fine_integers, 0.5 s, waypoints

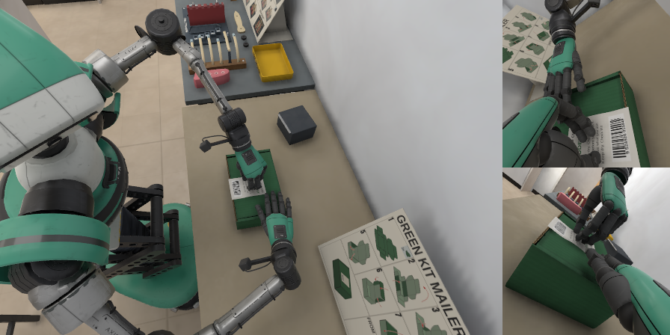R 520 -143 841, 6 35 -94, 14 93 35, 24, tips 56 104 74, 25 140 101, 4 147 109, -17 144 99, -40 123 85. L 473 -4 893, 1 0 -100, -39 92 0, 19, tips 16 -30 125, 23 -64 125, 6 -64 125, -10 -41 65, -21 -39 59. Base. Camera 392 -381 1645, 12 49 -86, 98 -20 2
51968,-14341,84118,2293,30494,5547,2427,5613,10402,7393,2527,13964,10106,399,14694,10901,-1747,14360,9891,-3968,12305,8491,47296,-398,89305,-6223,30740,-42,1896,1604,-2970,12469,2341,-6376,12529,622,-6356,12505,-964,-4073,6545,-2148,-3912,5919,0,0,0

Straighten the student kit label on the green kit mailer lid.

52010,-16583,81693,2386,30523,5406,1634,5581,10415,7394,2656,14307,9706,428,15042,10618,-1779,14502,9749,-3955,12273,8504,47399,-306,88707,-6240,30746,-14,2197,1350,-2864,12464,2355,-6453,12580,630,-6512,12572,-966,-4075,6528,-2129,-3913,5921,14,-10,8
